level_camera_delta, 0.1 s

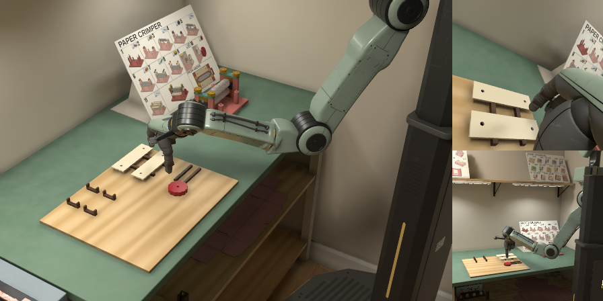R -165 1018 1508, -9 98 15, -48 -18 86, 66, tips 19 -2 148, 20 113 150, 8 53 90, -14 48 79. Base. Camera 1099, 1 55 83, 100 -3 0

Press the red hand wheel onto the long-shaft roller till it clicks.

R502500497501496496496t500505500i500497500m500500500r500500499 B500500500
